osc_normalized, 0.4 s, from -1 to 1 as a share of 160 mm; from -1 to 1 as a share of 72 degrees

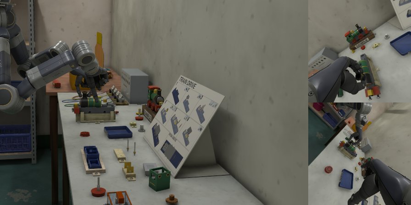R 471 -217 201, 30 14 -94, 21 96 21, 72, tips 15 -12 123, 15 106 124, 6 43 74, -10 40 67, -21 39 60. L 450 98 133, 0 -1 -100, -98 -19 0, 24, tips 15 -27 124, 24 -66 125, 6 -66 125, -10 -40 66, -21 -39 59. Base. Camera 269 -1730 517, 27 94 -22, 96 -27 5

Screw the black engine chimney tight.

[0.001, -0.002, -0.001, 0.000, 0.000, 0.000, -0.49, 0.000, 0.000, 0.000, 0.000, 0.000, 0.000, 0.000, 0.000, 0.000, 0.000, 0.000, 0.000, 0.000, 0.000, 0.000, 0.000, -0.009, 0.003, -0.004, 0.000, 0.224, 0.50, 0.000, 0.000, 0.000, 0.000, 0.000, 0.000, 0.000, 0.000, 0.000, 0.000, 0.000, 0.000, 0.000, 0.000, 0.000, 0.000, 0.000, 0.000]
